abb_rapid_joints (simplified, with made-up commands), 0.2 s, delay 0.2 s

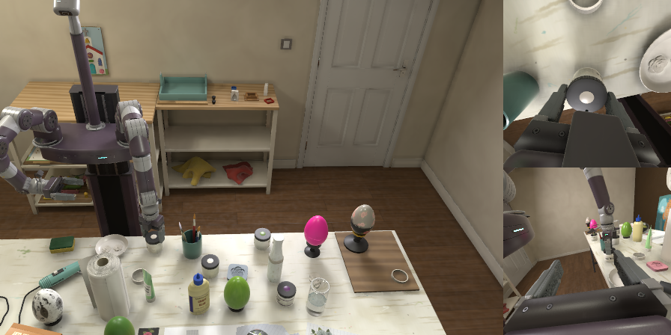R joints 16 59 30 116 -98 -85 154, 291 -26 218, 11 99 -2, 99 -11 1, 94. L joints 18 48 28 85 0 18 -44, 444 314 75, 1 0 -100, -44 -90 -1, 73. Torso joints 911. Base. Camera 1734 583 1407, -80 9 -59, 7 100 5
T_ROB_R: MoveAbsJ [16.1,59.5,29.8,116.0,-98.3,-85.0,154.5], v10, fine, tool0;
T_ROB_R: g_MoveTo 94.0;
T_ROB_L: MoveAbsJ [18.0,48.2,28.1,85.0,-0.5,18.2,-43.7], v10, fine, tool0;
T_ROB_L: g_MoveTo 72.5;
Set_torso [911.4];
Set_base [0.0,0.0,0.0];

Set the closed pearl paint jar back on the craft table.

T_ROB_R: MoveAbsJ [16.1,59.4,29.8,116.0,-98.3,-85.0,154.5], v10, fine, tool0;
T_ROB_L: MoveAbsJ [17.9,48.1,28.1,85.1,-0.5,18.3,-43.6], v20, fine, tool0;
T_ROB_L: g_MoveTo 87.8;
Set_base [0.1,-0.1,0.0];
